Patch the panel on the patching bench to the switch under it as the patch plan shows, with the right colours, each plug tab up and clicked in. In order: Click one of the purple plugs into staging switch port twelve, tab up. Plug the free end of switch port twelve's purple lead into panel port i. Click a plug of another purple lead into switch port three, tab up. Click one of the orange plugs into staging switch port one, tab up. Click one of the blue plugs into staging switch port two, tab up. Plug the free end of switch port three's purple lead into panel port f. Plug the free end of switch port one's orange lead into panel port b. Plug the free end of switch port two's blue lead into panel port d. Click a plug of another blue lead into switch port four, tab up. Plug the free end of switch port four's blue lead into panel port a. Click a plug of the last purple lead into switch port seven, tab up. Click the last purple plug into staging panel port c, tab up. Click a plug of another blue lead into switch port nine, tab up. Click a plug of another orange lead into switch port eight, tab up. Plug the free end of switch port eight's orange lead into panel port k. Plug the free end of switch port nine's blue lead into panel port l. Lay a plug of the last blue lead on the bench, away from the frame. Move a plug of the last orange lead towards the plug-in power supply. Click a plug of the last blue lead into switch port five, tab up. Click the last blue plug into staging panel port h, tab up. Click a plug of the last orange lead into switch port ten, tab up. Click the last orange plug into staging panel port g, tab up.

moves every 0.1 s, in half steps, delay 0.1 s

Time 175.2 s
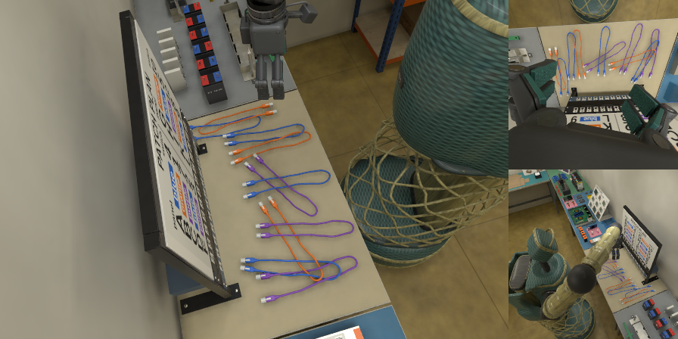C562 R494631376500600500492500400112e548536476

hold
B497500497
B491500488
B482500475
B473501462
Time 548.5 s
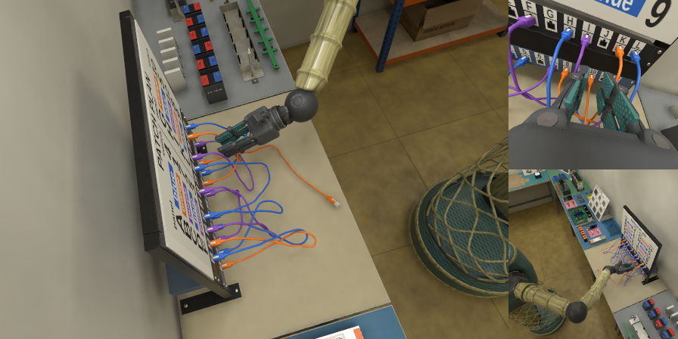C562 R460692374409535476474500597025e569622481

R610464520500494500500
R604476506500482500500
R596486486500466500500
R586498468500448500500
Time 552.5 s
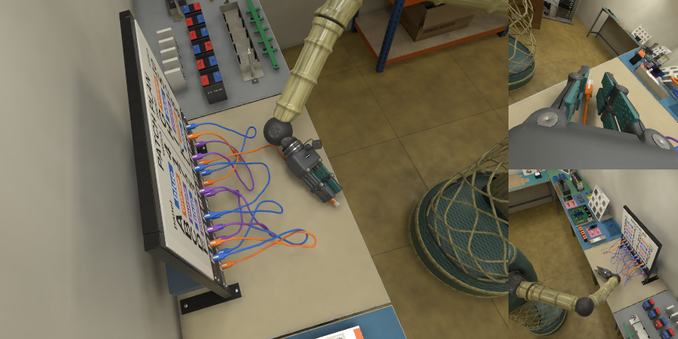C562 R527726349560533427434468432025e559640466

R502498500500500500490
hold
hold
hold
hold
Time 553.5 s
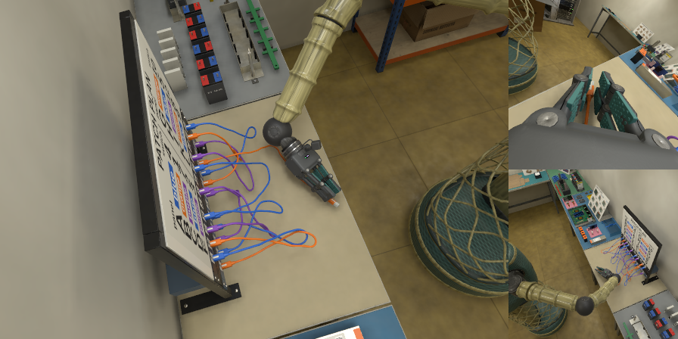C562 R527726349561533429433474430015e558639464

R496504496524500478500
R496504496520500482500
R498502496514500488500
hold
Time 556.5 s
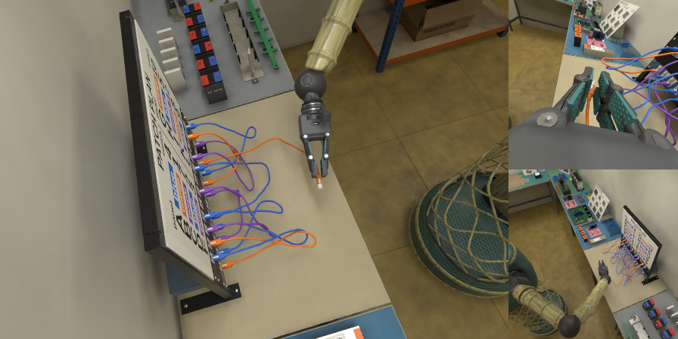C562 R518695352498534406400500502013e579626495

R464450514500564500500
R464452512500564502500
R464452510500564502500
R458456508500564500500e492492490
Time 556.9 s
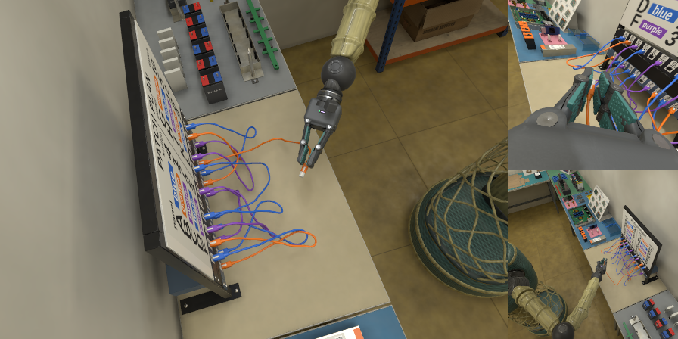C562 R510685356456534417412500547013e587626504

R450458504500564500500e472480468
R434466496500564502500e450468438
R420478488502564502500e432458412
R408486482502560502500e424454390
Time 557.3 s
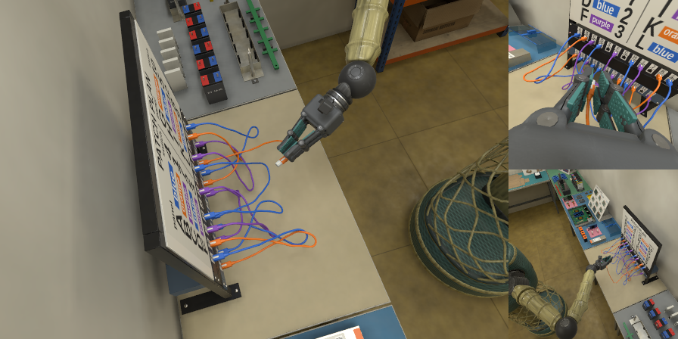C562 R495676356420534450447500585013e579620493

R402492478500552500500
R400502474500538500500
R400510472500522502500
R404514474502510502500
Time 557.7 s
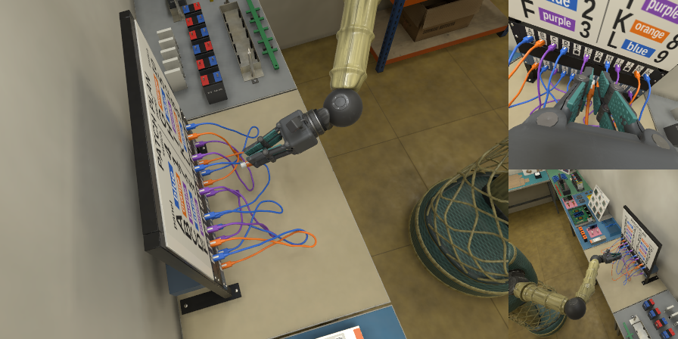C562 R477676353410534473471500596013e568614477

R412514476
R426512476500500500500
R438508478
R456506482
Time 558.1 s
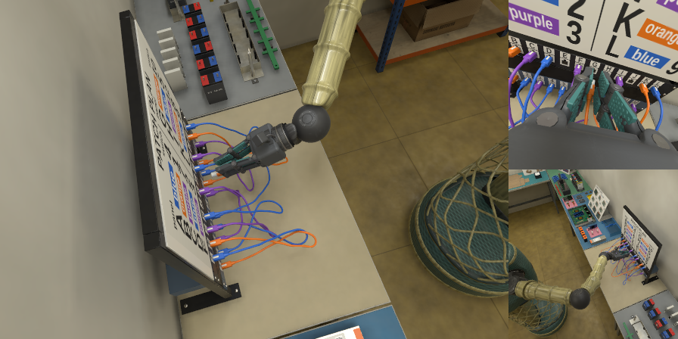C562 R457679348409533476474500597013e560615461

R474502488
R488500494
R496500496
hold
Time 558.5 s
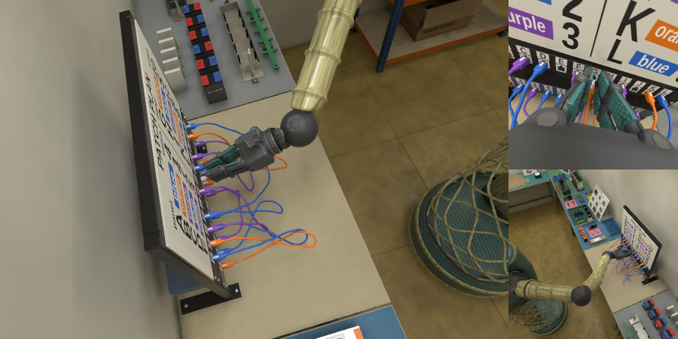C562 R454679347409533475474500597013e559615459

R500500498
hold
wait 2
R498500500500500498500
R492500500502500496500
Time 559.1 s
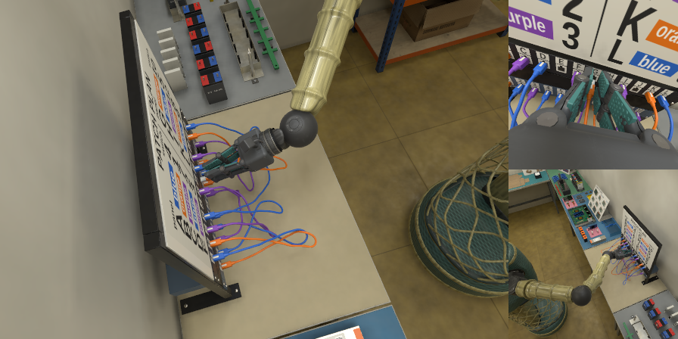C562 R453679347409534475474500597013e559615459

R490498498
R492498496
R492498496
R490498496
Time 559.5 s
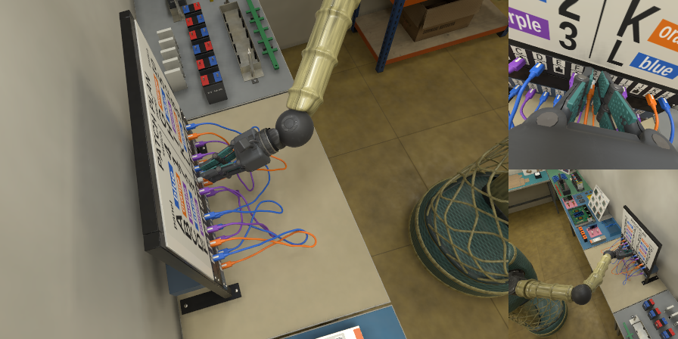C562 R451679346410535476474500597013e559614457

R490498496
R492500496
R494500496
hold
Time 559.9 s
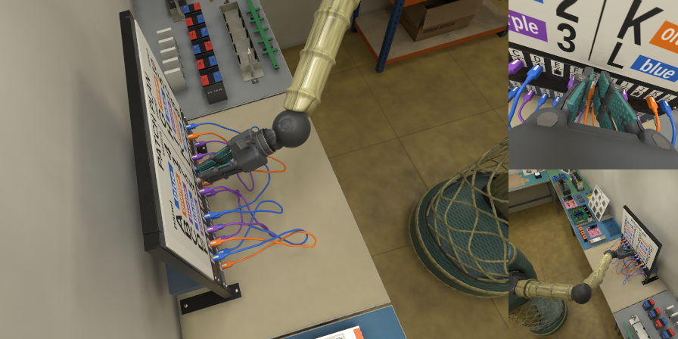C562 R450679346410536476474500597013e558614456

hold
hold
R492500496
R488500496
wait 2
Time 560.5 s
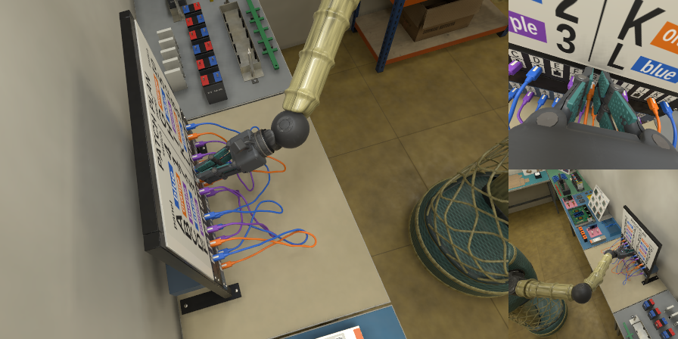C562 R449679346410536476474499597013e558614455

hold
R486500496496500500500
R480502494494502500500
R480504494500500502500
R480504492508500506500
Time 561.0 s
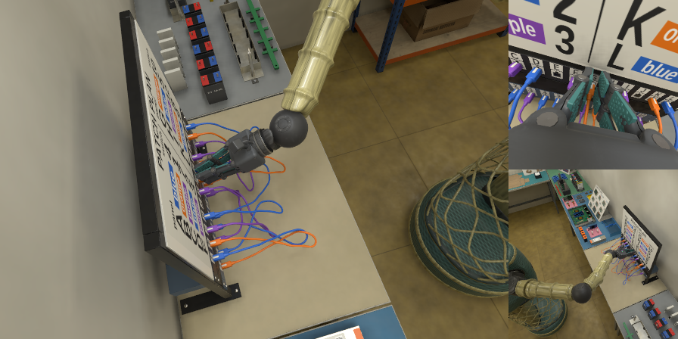C562 R448679346410537476474502597013e558614455

R484504494
R486502494500500502500
R484504496494500502500
R482504498492500502500
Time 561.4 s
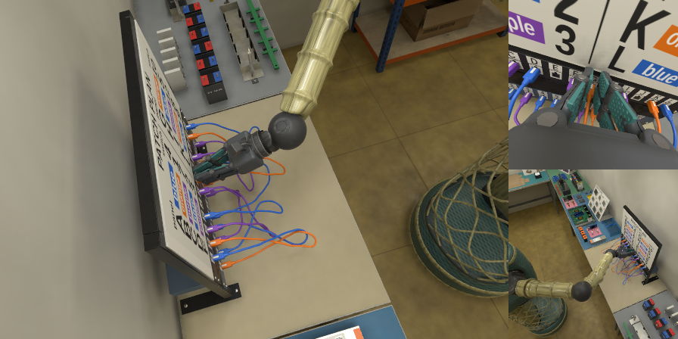C562 R447679345410537476474498597013e557614454

R480506496
R478506494500500504500
hold
hold
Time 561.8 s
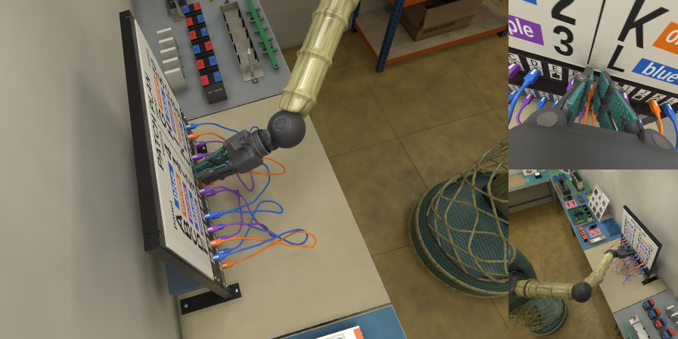C562 R447679345410537476474500597013e557614454

hold
R492502496
R502500500
R504500500
